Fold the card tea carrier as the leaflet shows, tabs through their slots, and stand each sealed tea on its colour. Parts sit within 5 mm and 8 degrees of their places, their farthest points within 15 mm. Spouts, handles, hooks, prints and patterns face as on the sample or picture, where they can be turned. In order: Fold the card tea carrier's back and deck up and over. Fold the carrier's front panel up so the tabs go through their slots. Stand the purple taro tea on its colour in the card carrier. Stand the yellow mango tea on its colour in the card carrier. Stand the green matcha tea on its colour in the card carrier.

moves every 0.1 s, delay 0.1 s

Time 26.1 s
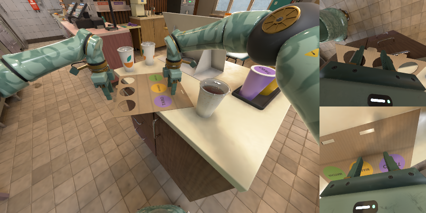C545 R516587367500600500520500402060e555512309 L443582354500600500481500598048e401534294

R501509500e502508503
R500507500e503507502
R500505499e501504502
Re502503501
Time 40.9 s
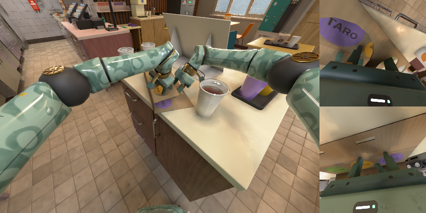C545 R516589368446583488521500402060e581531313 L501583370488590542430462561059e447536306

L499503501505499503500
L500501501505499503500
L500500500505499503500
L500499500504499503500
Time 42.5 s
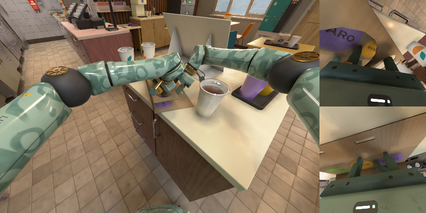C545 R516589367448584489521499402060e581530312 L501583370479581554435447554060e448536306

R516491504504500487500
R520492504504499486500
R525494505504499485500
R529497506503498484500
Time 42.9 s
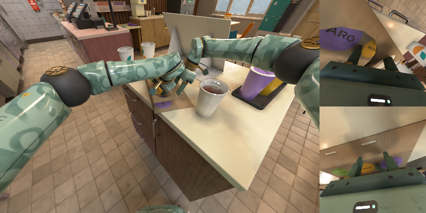C545 R523586369465594494521501402060e579522311 L500583370479581554435447554059e448536306

R530499506503498484500
R528500506503498484500
R525502505503499486500
R517505503502499489500
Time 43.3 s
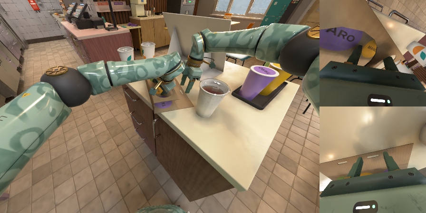C545 R535586371488599498524501403060e577517310 L500583370479581554435447554059e448536306

R509507502501499493500e497504502
R503505501501500496500
hold
hold
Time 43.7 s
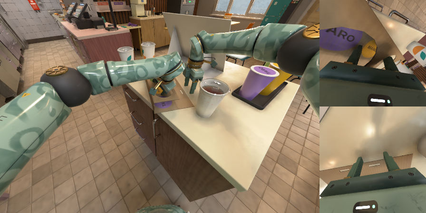C545 R540588372500600501525501403060e576517311 L500583370479581554435447554059e448536305

hold
hold
R500501501
R500502501
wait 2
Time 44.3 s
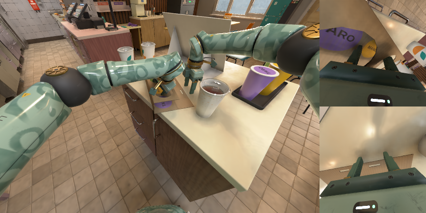C545 R540588372500600501525501403060e575517311 L500583370479581554435447554059e448536306

hold
R497504501499497500500 L500508499501499499500
R495507501499495500500 L500509499
R496508500499496500500
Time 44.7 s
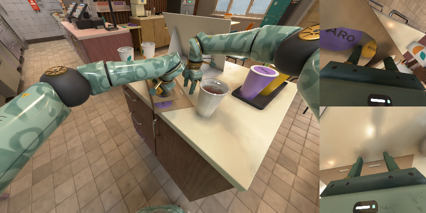C545 R539589373500600500527500404060e575518311 L500583370479581555434447554060e447536306

R498507500
R498505500500500500500
R496502500
R494502499
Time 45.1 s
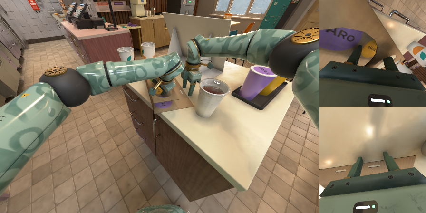C545 R538591373500600500530500405060e573520312 L500583370479581555434447554059e447536306

R493502499
hold
hold
R496501500503500501500
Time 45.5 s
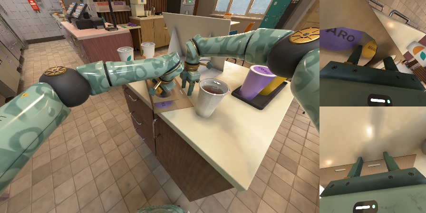C545 R537591372501600500530499404060e572519312 L500583370479581554434447554059e447536306

R497501500506500502500
R497501500506500503500
R497501500505501503500
R497502500503505502500
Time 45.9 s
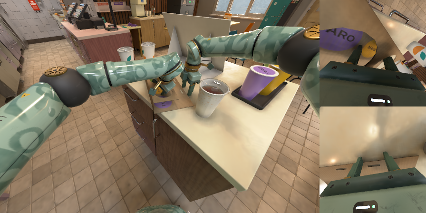C545 R537590372499600507529506405060e576518311 L500583370479581555434447554059e447536306

R497502500501510502500
R496498500498508501500
R495493500496503501500
R491487499494499504500
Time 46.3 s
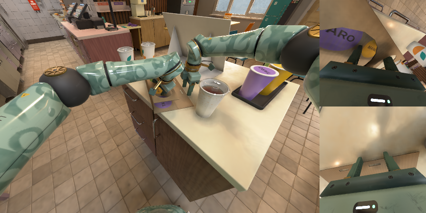C545 R537589372499600506521506402060e577517310 L500583370479581554434447554059e447536306

R489484498493498507500
R486484497494498511500
R483485496496498514500
R479487495496499516500
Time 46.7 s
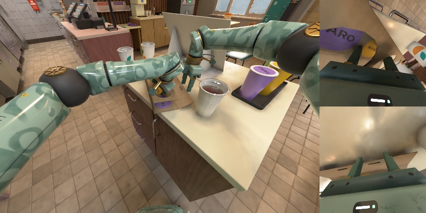C545 R535583372489599498524500403060e575517311 L500583370479581554434447554059e447536306

R476490494496500516500
R474494494496500515500
R474497494496500514500
R479498496497500512500
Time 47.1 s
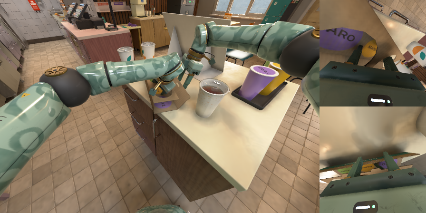C545 R527578370469595493525500403060e578518311 L500583370479581555434447553058e447536306

R484498496498500510500
R486499497498500508500
R487500497498500507500
R489501498499500505500
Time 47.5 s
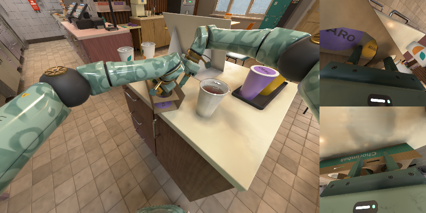C545 R520577368457590490525501403060e579521311 L500583370479581555434447553058e447536306

R491500498499500504500
R492501498499500503500
R493501499499500503500
hold
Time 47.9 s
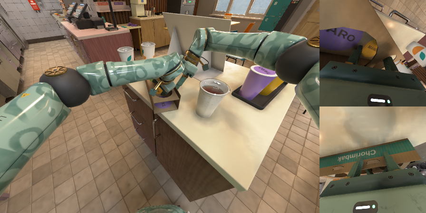C545 R517577367453587489525501403060e580523311 L500583370479581555434447553058e447536306

hold
R505498502 L500504501500500500508
R515496504500500499500 L501499501
R521490505502501493500 L503496497
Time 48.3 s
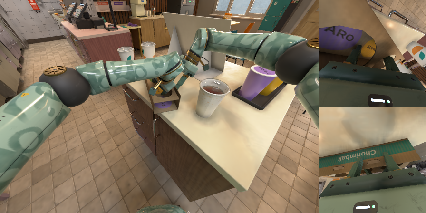C545 R519577367452587488525500403060e580523311 L500583370479581555434447553065e447536305

R521483504503501487500 L504491493
R518476503504500482500 L504483488501500500500
R515473503505500480500 L505476484
R511474502505500480500 L507471480
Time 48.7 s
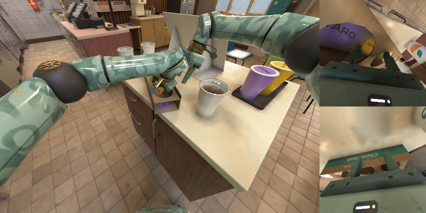C545 R527569369470595493525500403060e578516309 L502578366479581555434447553066e447533305

R508478501504501483500 L509468479
R505486500502501490500 L508466482
R502495499501500496500 L505467486
L503472492
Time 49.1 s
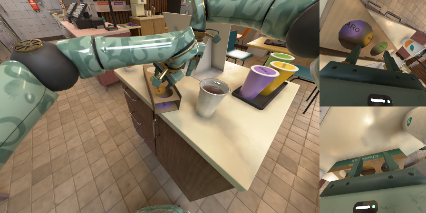C545 R530561370490599498524500403060e570507308 L505564358479581555434446553066e447523304

L501479497
L500489499
L500496499
R500500500
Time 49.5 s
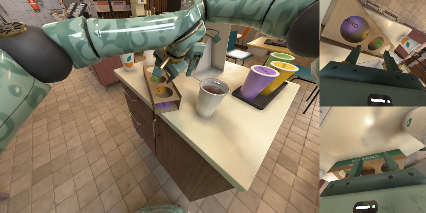C545 R530561370490599498525501403060e570507307 L505556357479581555434446553066e448517302

hold
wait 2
L500500499
R500499498 L499499498
hold
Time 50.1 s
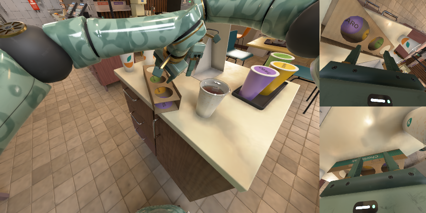C545 R530561370490599498525500403060e570507307 L505556357479581555434446553066e448517302

hold
hold
R500499500 L500499499
R500495499e499496499 L500495499e500498499
R500489498e498492498 L500489498e500492497
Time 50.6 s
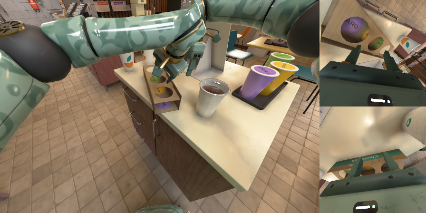C545 R530561370490599498525500403060e570507307 L505556356479581555434446553066e448517302

R500483498e497488497 L500484498e501485495
R500480498e495485497 L500480498e502481494
R500475499e493481495 L500475499e502476493
R499472499e491480495 L500472499e502474492
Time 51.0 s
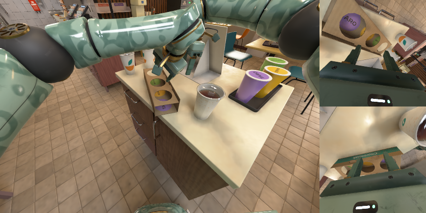C545 R530561373490599498525501403060e569510309 L505556359479581555434446553066e448519303

R499470500501500500500e490480495 L500470499e503473492
R500474500e491482496 L500474499e502476493
R500480499500500500500e492486497 L500480499e501481495
R500483500e492487498 L500482500e501483496
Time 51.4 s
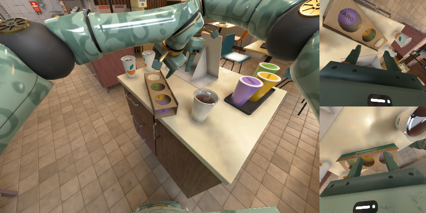C545 R530558376490599499525501403060e564511311 L505554362479581555434446553066e449517304

R500480500e491485497 L500480500e501481495
R500480499e491486497 L500480500e501481495
R500483499e492488498 L500483499e501484496
R500482500e491488498 L500482499e501483496
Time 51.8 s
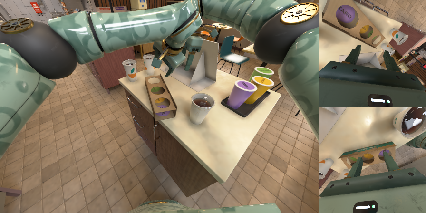C545 R529559379490599498524501403060e560513312 L504554365479581555434446553066e450517304

R500481500e490488498 L500481500e501482496
R500482499e489489498 L500482500e501482497
R500483499e488490498 L500483499e501483497
R500485500e489492499 L500486499e501485498
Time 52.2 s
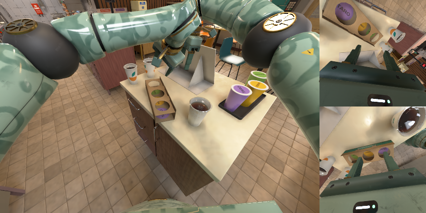C545 R529559381490599498524501403060e556515313 L504554367479581555434446553066e451517304

R499482500e484493498 L500482500e501482497
R500479499e485489497 L500480500e501480497
R500474497e492482496 L500478499e501479496
R500473497501500500500e498477496 L500479499e501478497
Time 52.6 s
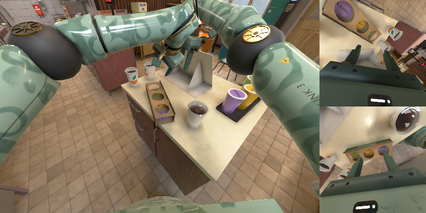C545 R529559383490599499524501403060e550520314 L504555369479581555434447553066e451519305

R500478498e501478497 L500483500e501480498
R500485499e502483498 L500489500e501486498
R500492499e501491499 L500494500e501492498
hold
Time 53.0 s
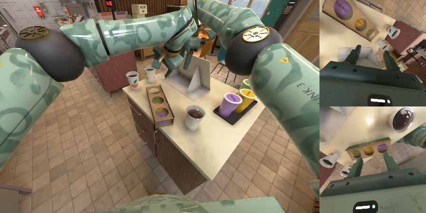C545 R529560384489599499524502403060e549520315 L504558371479581555434446553066e452519306

hold
hold
hold
hold
R507502499500501500540 L493503496497502499540
